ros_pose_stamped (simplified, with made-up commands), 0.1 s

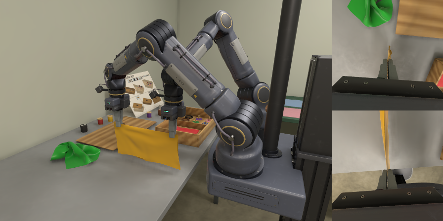R 311 112 167, 0 1 -100, 0 -100 -1, 2. L 562 111 166, 0 0 -100, 0 -100 0, 2. Base. Camera -12 839 510, 41 -86 -30, -90 -44 1
right_pose: {position: {x: 0.3107, y: 0.1119, z: 0.1669}, orientation: {x: -1.000, y: -0.002, z: -0.001, w: 0.003}}
right_gripper: {position: 0.0020}
left_pose: {position: {x: 0.5621, y: 0.1107, z: 0.1664}, orientation: {x: 1.000, y: 0.000, z: -0.002, w: 0.000}}
left_gripper: {position: 0.0020}
base: {forward: 0.0000, left: 0.0000, turn_left: 0.000}

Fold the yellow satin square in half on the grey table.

right_pose: {position: {x: 0.3107, y: 0.1150, z: 0.1665}, orientation: {x: -1.000, y: -0.002, z: 0.000, w: 0.002}}
right_gripper: {position: 0.0031}
left_pose: {position: {x: 0.5623, y: 0.1138, z: 0.1660}, orientation: {x: 1.000, y: 0.000, z: -0.002, w: 0.003}}
left_gripper: {position: 0.0029}
base: {forward: 0.0000, left: -0.0004, turn_left: 0.000}
